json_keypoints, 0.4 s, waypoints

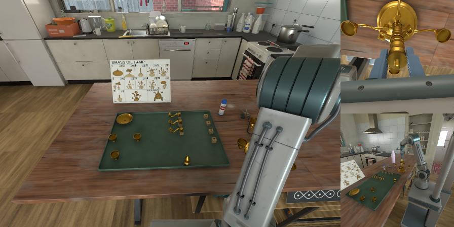R 451 -313 1135, 0 0 -100, 27 -96 0, 30. Base. Camera 8 149 1542, 76 0 -65, -1 -100 0
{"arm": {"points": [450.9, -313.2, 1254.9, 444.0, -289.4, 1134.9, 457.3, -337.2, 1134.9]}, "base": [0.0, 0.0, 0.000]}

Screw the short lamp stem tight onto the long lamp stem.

{"arm": {"points": [451.5, -312.7, 1255.9, 465.1, -296.2, 1135.8, 438.4, -330.6, 1136.0]}}
